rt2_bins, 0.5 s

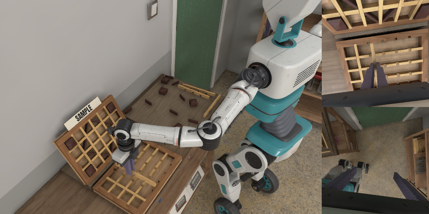R 297 -326 317, 0 0 -100, 0 -100 0, 128. L 187 745 68, 0 -1 -100, 32 -95 1, 9. Base. Camera -425 1073 1070, 57 -46 -68, -63 -78 0

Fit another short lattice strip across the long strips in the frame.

0 128 128 128 128 128 128 0 128 137 118 128 127 128 255 128 128 128
